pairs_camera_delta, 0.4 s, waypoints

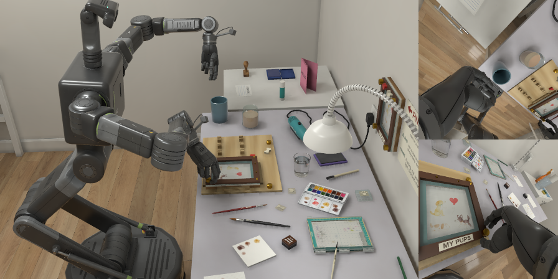R -3 134 1798, 5 85 53, 73 33 -60, 32, tips 15 23 124, 23 71 126, 6 71 126, -10 41 65, -22 39 60. L 12 -282 2191, -9 86 -50, -11 -50 -86, 23, tips 15 -27 124, 24 -66 125, 6 -66 125, -10 -40 66, -21 -39 59. Base. Camera 1117, -5 -85 -53

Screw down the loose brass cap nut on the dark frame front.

R: position x=-1 y=-5 z=-6 rotation rx=-3.0 ry=-44.5 rz=-27.5 grip=-1 thumb thumb_x=+0 thumb_y=+0 thumb_z=+0 index index_x=+0 index_y=+0 index_z=+0 middle middle_x=+0 middle_y=+0 middle_z=+0 ring ring_x=+0 ring_y=-1 ring_z=+1 little little_x=+0 little_y=+0 little_z=+0 | L: position x=-1 y=+0 z=-1 rotation rx=+0.1 ry=+0.0 rz=+0.0 grip=+1 thumb thumb_x=+0 thumb_y=+0 thumb_z=+0 middle middle_x=+0 middle_y=+0 middle_z=+0 little little_x=-1 little_y=+0 little_z=-1 | base forward=+0 left=+0 turn_left=+0.0
